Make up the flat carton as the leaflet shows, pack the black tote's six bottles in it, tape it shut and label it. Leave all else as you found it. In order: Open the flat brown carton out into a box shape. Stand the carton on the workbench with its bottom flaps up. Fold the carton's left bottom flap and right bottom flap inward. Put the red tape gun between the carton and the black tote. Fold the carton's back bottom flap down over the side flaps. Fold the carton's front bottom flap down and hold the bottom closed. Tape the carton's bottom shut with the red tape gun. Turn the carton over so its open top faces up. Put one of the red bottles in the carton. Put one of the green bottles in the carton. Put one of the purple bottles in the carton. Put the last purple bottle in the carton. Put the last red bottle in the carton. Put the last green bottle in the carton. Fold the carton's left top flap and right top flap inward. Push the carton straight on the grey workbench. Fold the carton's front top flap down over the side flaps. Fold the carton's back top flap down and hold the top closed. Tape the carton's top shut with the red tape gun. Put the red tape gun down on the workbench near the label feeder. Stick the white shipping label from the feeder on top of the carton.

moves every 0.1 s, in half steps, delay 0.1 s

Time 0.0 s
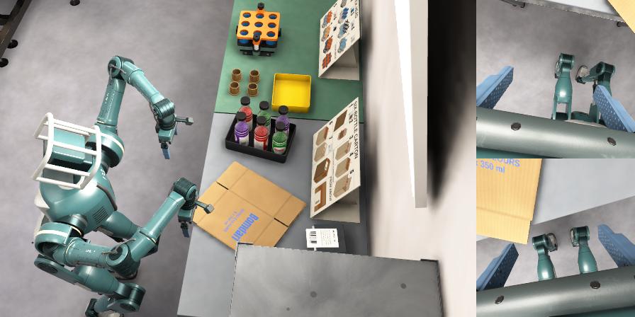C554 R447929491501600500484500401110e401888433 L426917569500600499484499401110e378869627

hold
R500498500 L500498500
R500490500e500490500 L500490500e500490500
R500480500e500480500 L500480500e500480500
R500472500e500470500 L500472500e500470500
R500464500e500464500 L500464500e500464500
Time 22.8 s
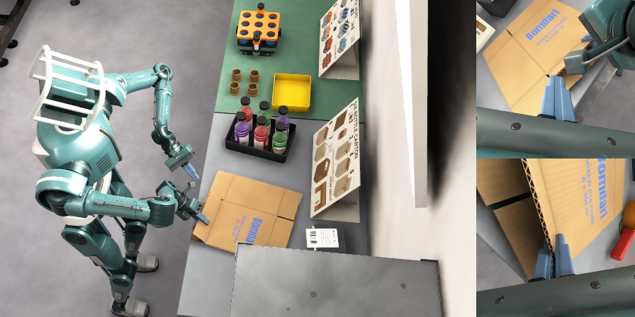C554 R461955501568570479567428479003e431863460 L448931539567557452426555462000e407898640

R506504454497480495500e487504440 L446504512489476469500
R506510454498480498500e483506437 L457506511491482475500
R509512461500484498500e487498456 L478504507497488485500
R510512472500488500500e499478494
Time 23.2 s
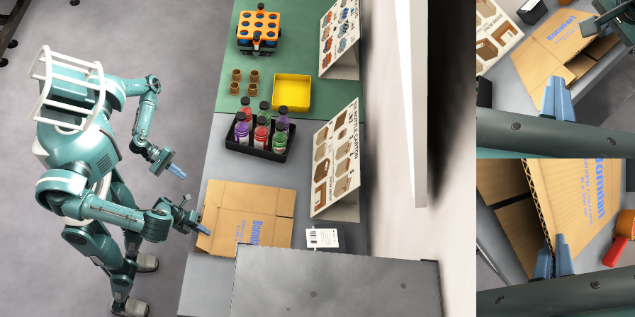C554 R463956491573567490566426490003e428863448 L439932541582541460443564449000e396909638

R508508483498494502500e505478513
Re504492511
hold
L500500498
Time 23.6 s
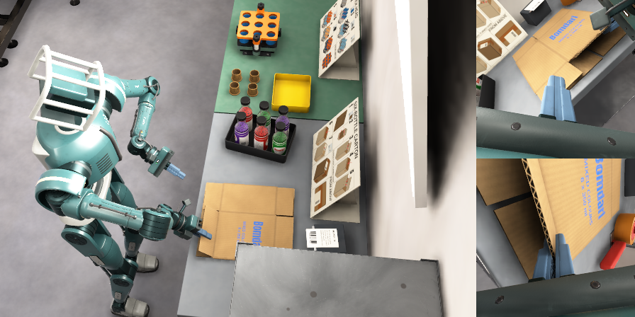C554 R464957490574567492566425492003e429860449 L439932541582541460443565449000e396909638

L500502498
R500502500 L503514488
R500498502495502503500e498506498 L507526477
R500498502e496508489 L510528476
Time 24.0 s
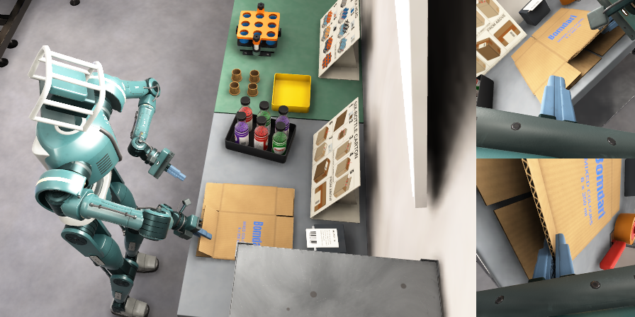C554 R464956490574567491567426493003e429861449 L440935538582541460443565449000e396911635

R500500500e495508485 L510528476
L514540466
L525552452
R500500500 L536556438500498500500
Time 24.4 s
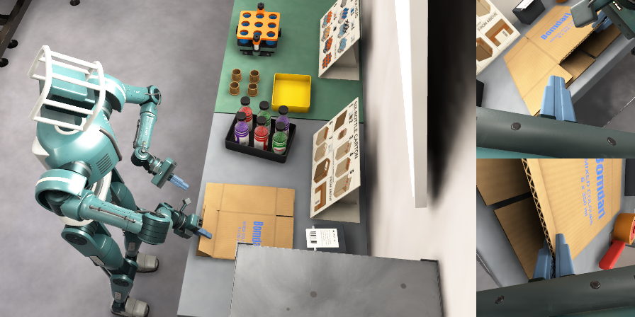C554 R464956490574567491567426493003e428862447 L443943531582541460443565449000e398917628

L544554434
R500500500498500502500 L543546444
L543540454
L545534465e521506460
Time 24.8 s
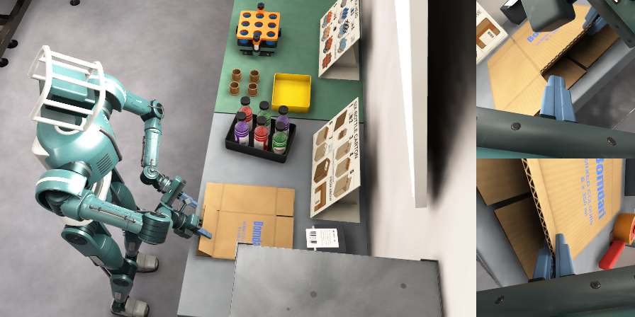C554 R464956490573567490567426493003e428862447 L453954518583541461444565449000e401923614

L545532473e523500468
L536528484
L525524489
L513524495
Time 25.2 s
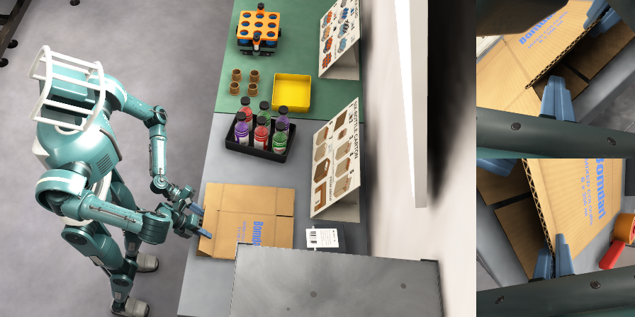C554 R464956490573567490567426493003e428862447 L461960514583541461444565449000e405923608

L505524497
L500516500
hold
hold
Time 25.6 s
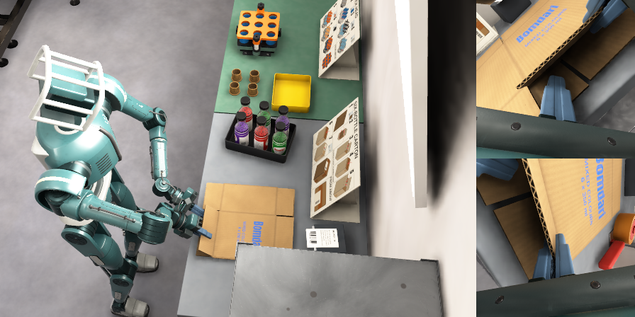C554 R464956490574567491567426493003e428862447 L461962513583540461444565448000e404923607

R500482502498498502500e495496487
R501464506e491490475
R500456510
R501454513
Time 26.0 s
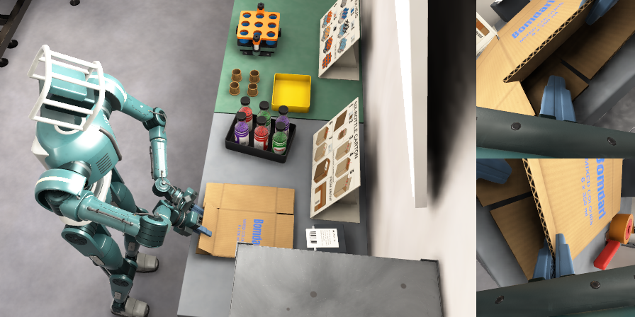C554 R464950491573567491567426494003e427860444 L461962513583540461444565448000e404923607

R501456515
R501462515498500500500
R502476511
hold
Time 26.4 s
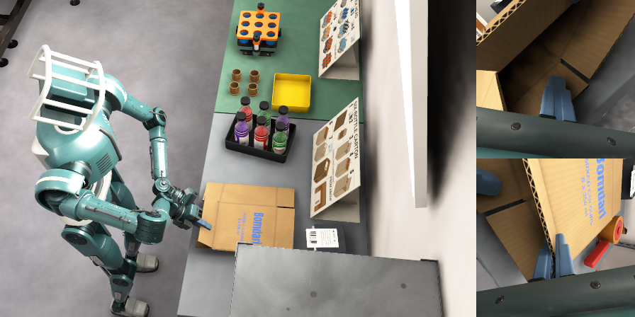C554 R464943493573567490567426494003e427854444 L461962513583540461444565448000e404923607

hold
hold
R502476517
R504454536
R505444552
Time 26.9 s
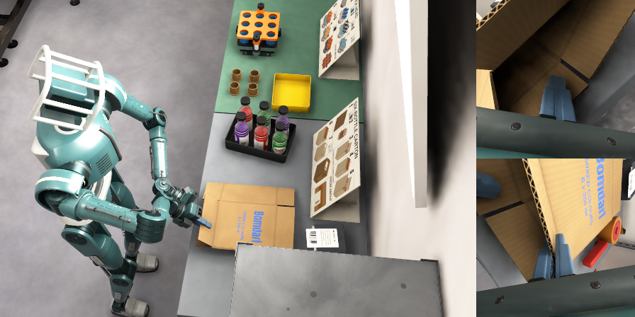C554 R465939495573567491567426494003e427851446 L461962513583540461445565448000e404923607

R506444563
R508452574
R509462580
R508474582
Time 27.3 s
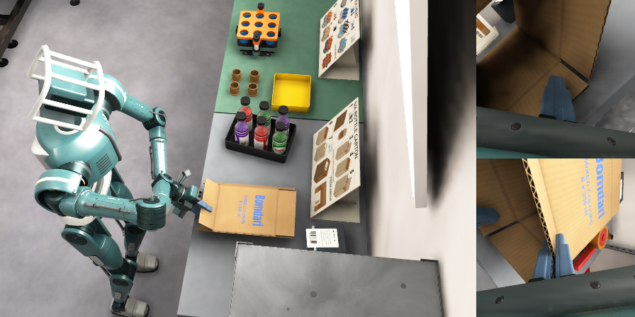C554 R466928508574566490566425494003e429845456 L461962514583539461445565448000e404923607

R509484586e511504560
R509496586
R509506586
R508514574 L498506500
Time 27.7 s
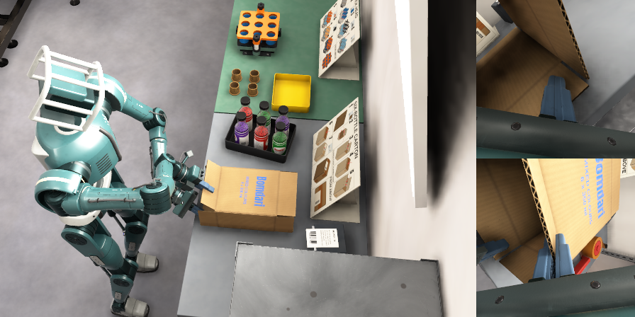C554 R467924525574566489566425494003e431847471 L461962514583539461445565448000e404924608

R506516557 L496500501
R505512534 L484488507
R503508515 L468474513500500502500
L454464522e487492530
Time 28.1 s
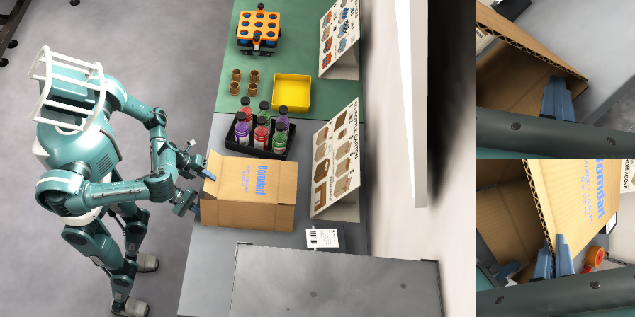C554 R468925535574567490566425494003e432850478 L459960515583541461444565449000e403923610

R499506504 L442462532e483492539
R499508506 L445468545e477490548
R498510508 L454474557e475484558
R500510508 L473484568e477474567
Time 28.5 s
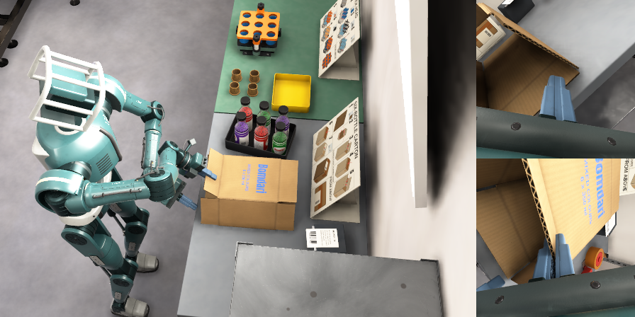C554 R469925536574566490566425494003e432850479 L447952523582541461444565448000e399921621

R500512510 L486494579e478464573
R499514514 L496498581e480456571
R500518516 L500498582
R500522518 L502496574
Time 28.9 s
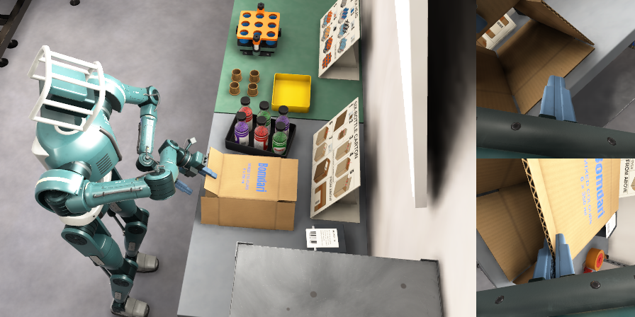C554 R469927539574566490566425494003e432851481 L444951540583541461444565448000e394911637

R501528523 L503494568
R502536529 L506490565
R501542531 L506488563
R501546531 L507486561
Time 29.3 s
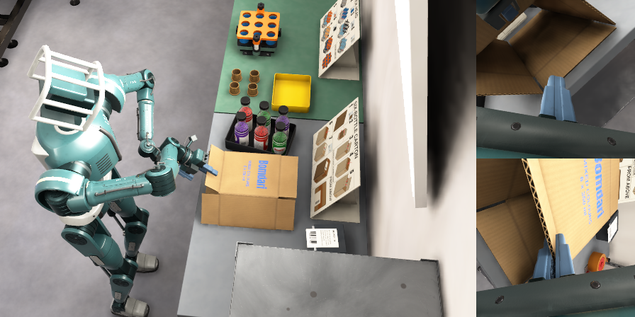C554 R469931545575566490565425494003e431856488 L445949555583540461444565448000e390900648

R502544529 L507486559
R500530518 L506486546
R496526507 L507484532
R495510487 L509470531
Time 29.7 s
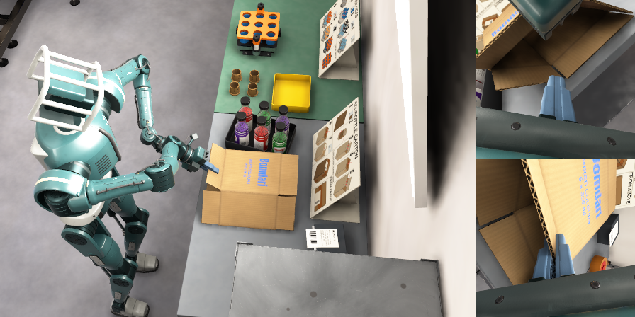C554 R470934549577563488563423494003e430859493 L446945566583540461444565449000e386890655

R494490462 L513450536
R493472439e512466429 L517436535
R493462431 L521432527
R495468429 L535430518
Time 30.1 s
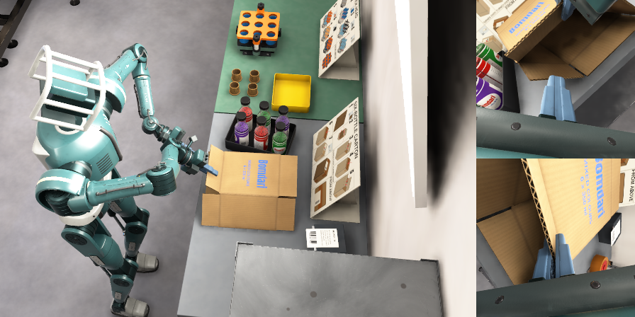C554 R469929541574567491566425495003e432852481 L449934573583541461444565448000e384877660

R497478432 L545432508
R496488436 L553440502e514472501
R495494441 L556444496e517486498
R496500452 L552454497e518496494
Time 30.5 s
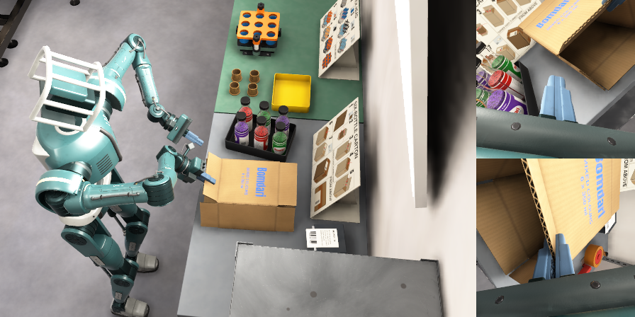C554 R467924527574567491566425495003e431846469 L459919575583540461444565448000e386871661

R498502465 L538470496
R499504479 L523482499
hold
hold
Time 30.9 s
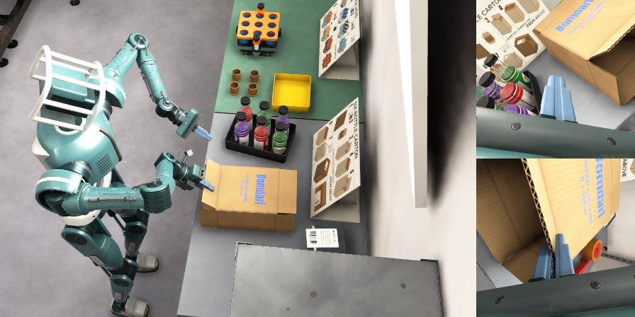C554 R467923522574567491566425495003e431845465 L466913574583540461444564448000e388871660

hold
hold
R500504498500502500527
hold
hold
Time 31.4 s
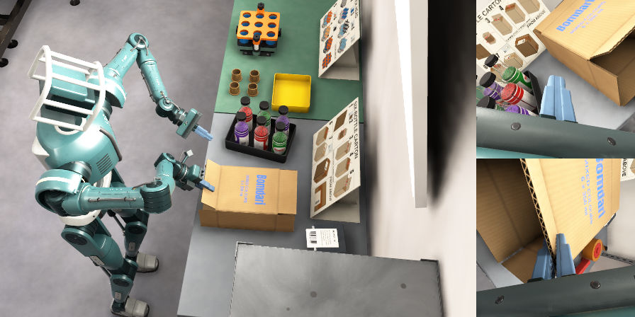C554 R467924522574566491566425494014e431845465 L466913574583540461444564448000e388871660

R500500498500500502500
hold
hold
R498496502
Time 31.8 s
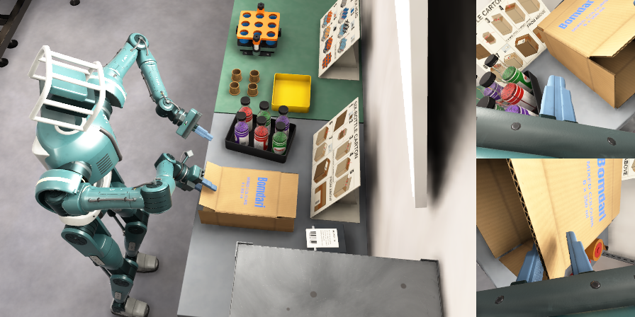C554 R467924521574567491567426494030e431845465 L466913574583540461444564448000e388871660

R481482504
R462464506
R450456505503504505500
R448458505508508510504e494482488
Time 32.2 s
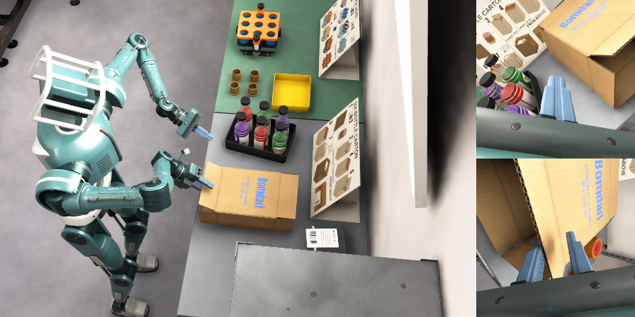C554 R461919522573567491567426494030e430841464 L466913574583540461444564448000e388871660

R459472501518518522500
R472488498527528535500
R478496497534534542500
R478498499537538547500
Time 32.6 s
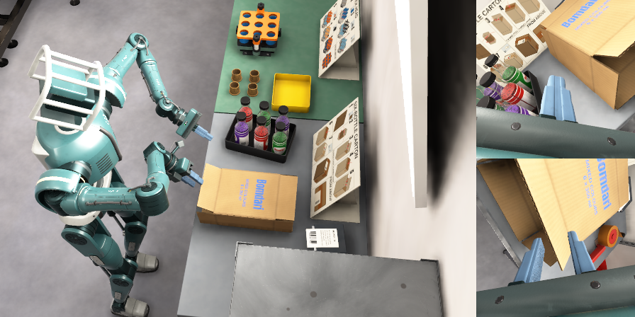C554 R453913522557582492577443472034e428841456 L466914574583540461444564448000e388871660

R479498501536542549500
R479496501535544547500
R481496502531544546500
R481494502528546547500
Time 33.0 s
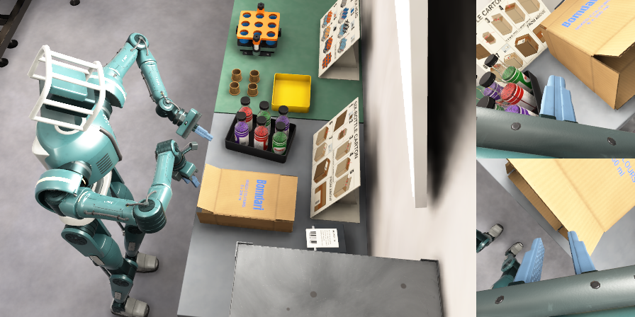C554 R448913522524597504576484437034e427848446 L466914574583540461444564448000e388871660

R483494502526548547500
R485492503522550546500
R487492503521552546500
R489492504519552545500
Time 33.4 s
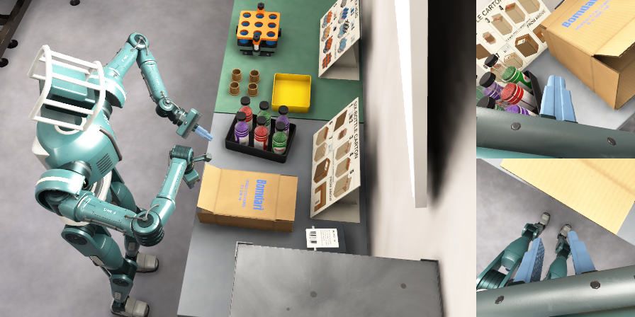C554 R445911523493598520546521414034e425855440 L466913574583540461444564448000e388871660

R488490506514554546500
R490488506512554546500
R495490505510552545500
R495490505510554547500
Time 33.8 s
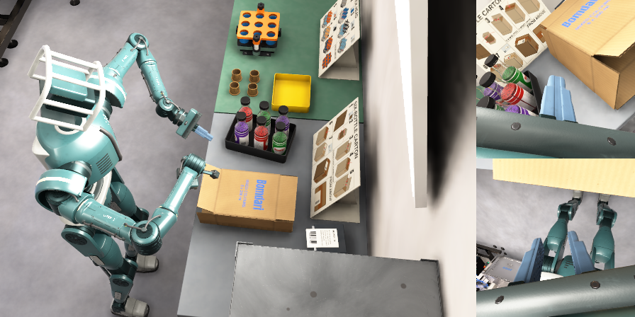C554 R443909524473588538499539408034e423861436 L466913574583540461444564448000e388871660

R497490505508554547500e486520478
R499490506506554544500e485516476
R498490508506554546500e485514476
R500490508506554548500
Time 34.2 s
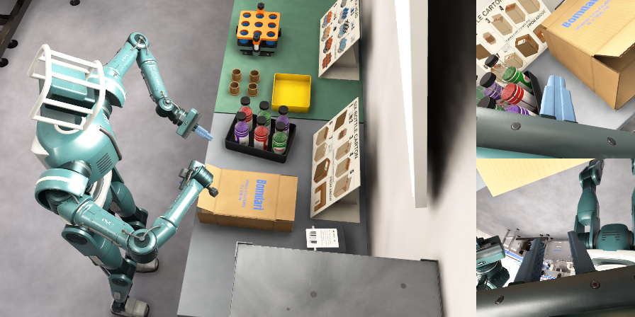C554 R442906525463574557448535422034e420865431 L466914574583540461444564448000e388871660

R505488507504554546500
R505490507504554546500
R505490505504554546500
R507492506504554548500
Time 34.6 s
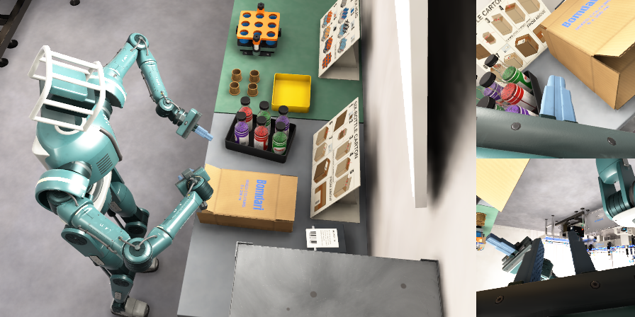C554 R443904527467558574413512452034e415868425 L466913574583540461444564448000e388871660

R509492506504554548500
R511492505504554546500e477500474
R513492505504554546500e479490475
R513494505504554546500
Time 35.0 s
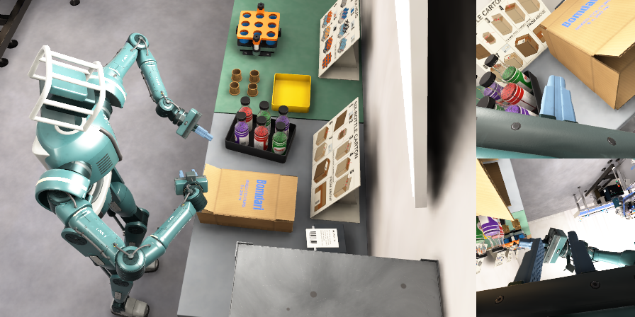C554 R445902528482546587403479491034e410868420 L466913574583540461444564448000e388871660

R514496503506556546500
R516494503506556544500
R516496502506556544500
R516498502507556543500
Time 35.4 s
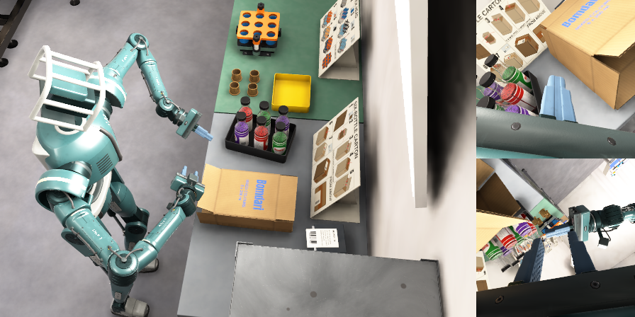C554 R448901529505539592420447527034e407863415 L466913574583540461444564448000e388871660

R516498502507558541500
R518498502509560541500
R518498500510560539500
R521502497510562537500e523420542
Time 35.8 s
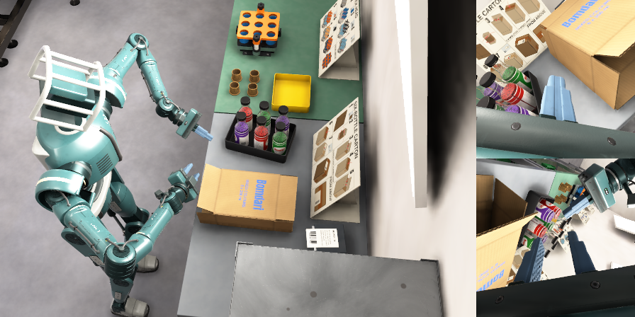C554 R451901530532539586459424550034e410845420 L466913574583540461444564448000e388871660

R522504495511562533500e524442546
R518506494511564531500
R516506493510564529500
R516508493510568527500
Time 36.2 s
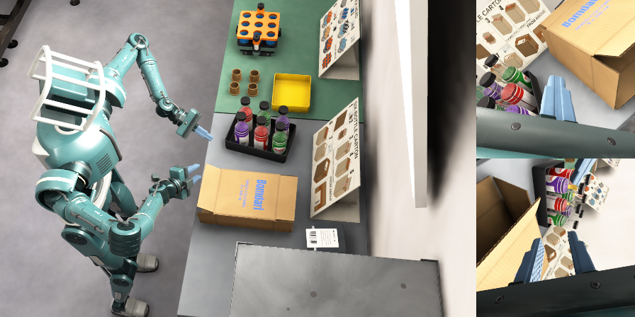C554 R455902529559543569505414551034e416836431 L466914574583540461444564448000e388871660

R514510493512568521500
R508514490513570517500e542516569
R505518489511570513500e544526579
R499522485512572511500e541540583
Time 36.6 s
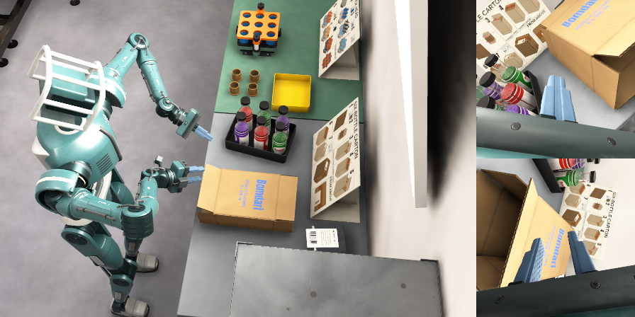C554 R458904526579550537540414530034e425838446 L466914574583540461444564448000e388871660

R484532480509568504500e537556580
R471540475506564499500e531572581
R464538478505548497500e520566564
R465532482503528497500e511546541
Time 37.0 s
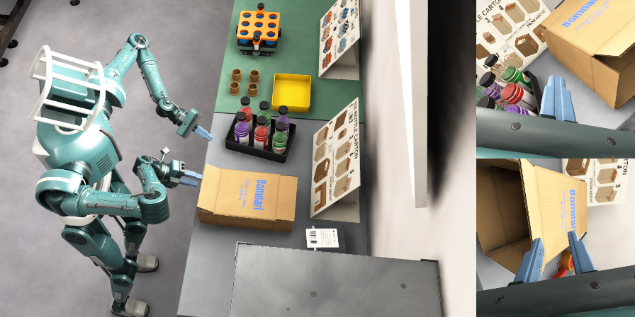C554 R453912522586551499551414501034e431852461 L466914574583540461444564448000e388871660

R480518489501512496500
R495506497500504498500
hold
R500500500
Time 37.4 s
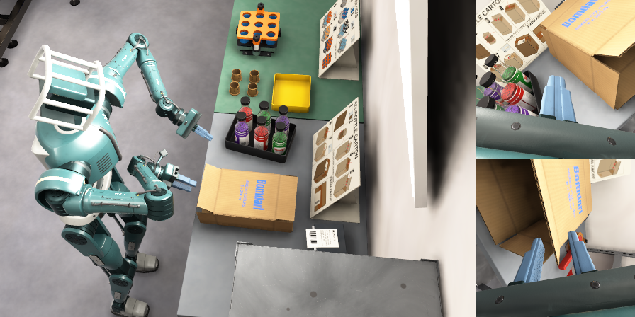C554 R450915520586550492550413495034e432855464 L466914574583540461444564448000e388871660

R502502500500500500496
R516516502499502496500
R533530501498506491494
R541534501499506494500
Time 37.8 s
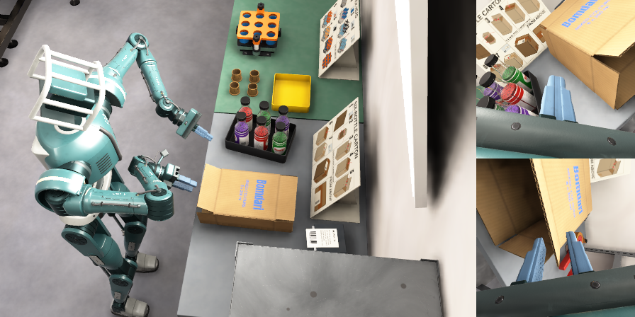C554 R452917520587548491548412495026e432857466 L466913574583540461444564448000e388871660

R543532499501504496492
R544528496
R544524496500500498495
R540520495
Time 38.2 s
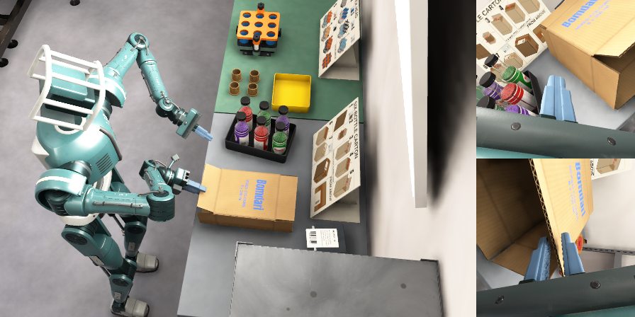C554 R462924520588545488545411494013e432860465 L466913574583540461444564448000e388871660

R532516495e500498500
R517510496e500496500
hold
R500500500
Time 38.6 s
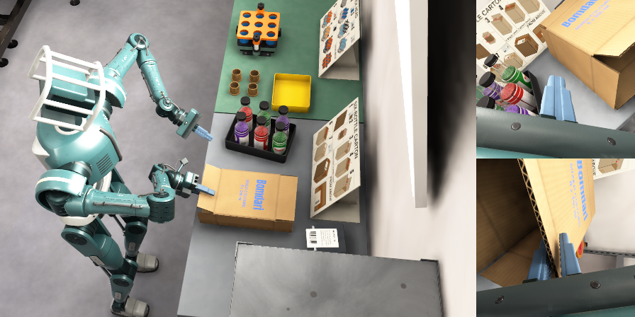C554 R468927519589545488544411494012e432860465 L466913574583540461444564448000e388871660

R500500500500500500488
hold
hold
hold
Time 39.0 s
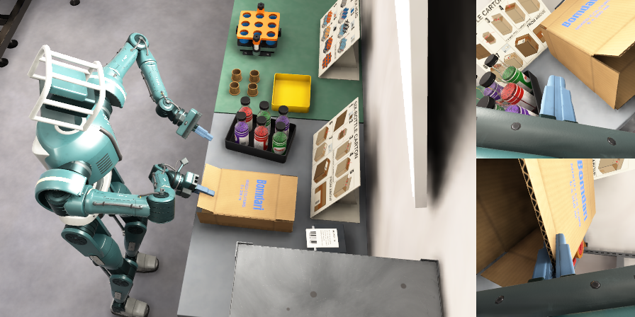C554 R468927519589545488544411494003e432860465 L466914574583540461444564448000e388871660

hold
hold
R500474500500500508500 L520494500495498513526
R502448500501500515500 L541484501490494528500
R502432498 L546470498486492536500
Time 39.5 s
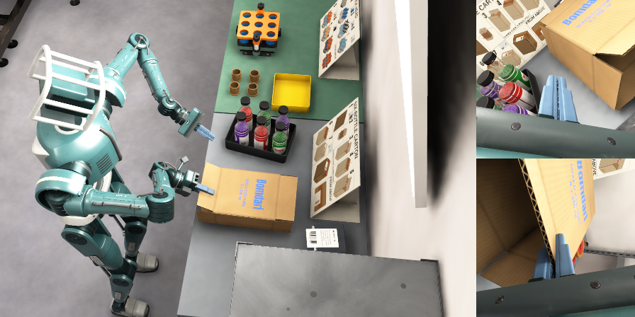C554 R468920519585551488550414493003e432856462 L472911574578549461438553443014e390871660

R501426496 L540462497483490539500
R499418494500500500500e490440473 L530454496482486545500
R500408490502498502500e484434470 L516440491482482551500e553480483
R503400488501498506500e477430458 L502424484483480558500
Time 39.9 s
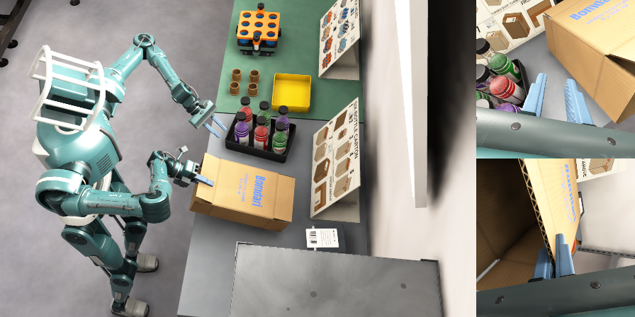C554 R468904518585552489551415494003e429843456 L478901573565566461432526431026e399868656

R503398484502500519500 L488416481485476558500
R503404484505500534500 L478414479487474557500
R506406483508500549500 L475412476492472554500
R504416480507500559500 L476412472496470554500
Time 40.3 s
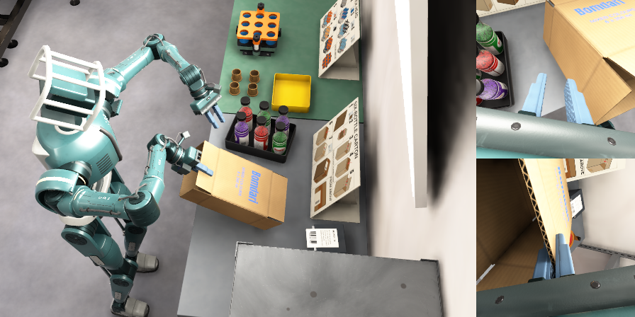C554 R468882514569572491571430492003e422831445 L474882569540584463443491418026e414862648

R504436482508500565500e489488485 L480416469498468553500e572442436
R504456482509498568500e502498502 L487418466500466553500e564434426
R502480482509498568500e511510515 L500424463505464552500e564436416
R502500482509500559500e517520524 L510438463508468547500e551436419
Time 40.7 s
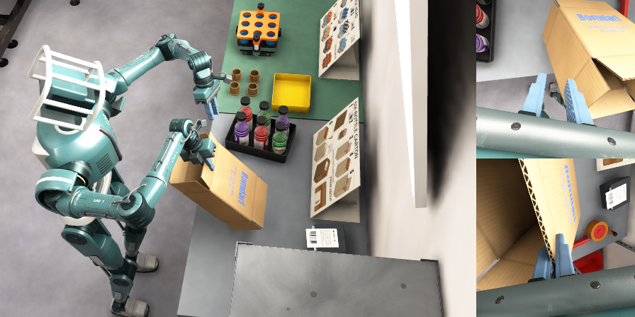C554 R469872510526597497596474490003e421830445 L471863561511595470472474407026e429849632

R503514486506500548500e519524525 L517456471507476534500e529440435
R504524493504500536500e517524524 L514474483505484522500e514458458
R509530498503500525500 L508488494e507476477
R523532497501500515500
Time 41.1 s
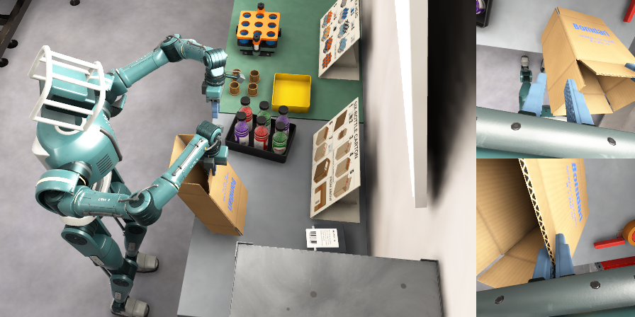C554 R470877508496600501599504490003e425835450 L473857557497597475489475404026e433839622

R542524495501502506500
R552514495
R554514496498500498500
R550516495499500496500
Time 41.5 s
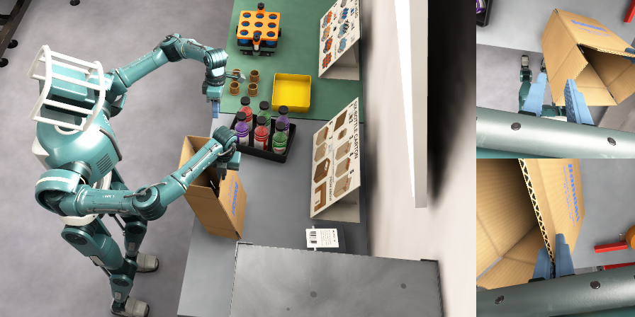C554 R480880506493600501599507489003e428839458 L474857557497597475489474404026e433839622

R546518496499500496500
R540518497499500494500
R535516498
R533516497499500494500
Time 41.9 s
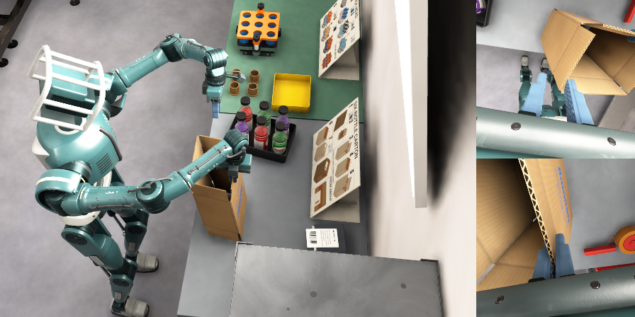C554 R489883505495600501599505490003e430841465 L474857557497597475489474404026e433839622

R533516497
R527514498499500496500
R515510499
hold
